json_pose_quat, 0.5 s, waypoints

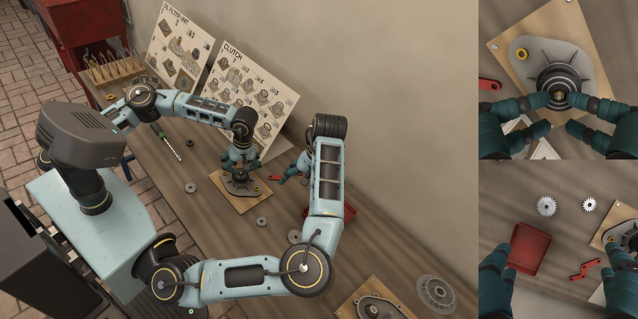R 483 -302 181, 0 0 -100, -22 97 0, 112, tips 19 -66 131, 19 66 131, -19 66 131, -19 -66 131. L 472 -75 63, 0 0 -100, -76 65 0, 16, tips 19 16 109, 19 -16 109, -19 -16 109, -19 16 109. Base. Camera -21 -451 850, 51 40 -76, 66 -75 5
{"right": {"position": [0.483, -0.302, 0.181], "rotation": [0.000, -0.112, 0.994, 0.000], "gripper": 0.112, "thumb": [0.019, -0.066, 0.131], "index": [0.019, 0.066, 0.131], "middle": [-0.019, 0.066, 0.131], "ring": [-0.019, -0.066, 0.131]}, "left": {"position": [0.472, -0.075, 0.063], "rotation": [0.001, 0.421, -0.907, -0.002], "gripper": 0.016, "thumb": [0.019, 0.016, 0.109], "index": [0.019, -0.016, 0.109], "middle": [-0.019, -0.016, 0.109], "ring": [-0.019, 0.016, 0.109]}, "base": [0.000, 0.000, 0.000]}

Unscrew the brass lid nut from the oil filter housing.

{"right": {"position": [0.483, -0.303, 0.181], "rotation": [0.001, -0.112, 0.994, 0.000]}, "left": {"position": [0.472, -0.074, 0.063], "gripper": 0.006, "thumb": [0.019, 0.011, 0.109], "index": [0.019, -0.011, 0.109], "middle": [-0.019, -0.011, 0.109], "ring": [-0.019, 0.011, 0.109]}}
